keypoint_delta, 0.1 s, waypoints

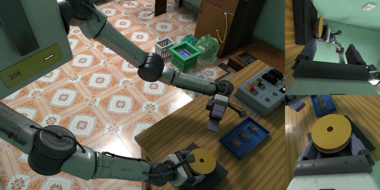R 182 786 355, 83 44 34, 37 0 -93, 89. L 277 710 501, -39 1 -92, -2 -100 -1, 85. Base. Camera 849, 0 74 67, 100 0 0

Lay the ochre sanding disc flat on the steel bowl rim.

R500500500503499496499500504 L501500499499491500498508500 B500500500
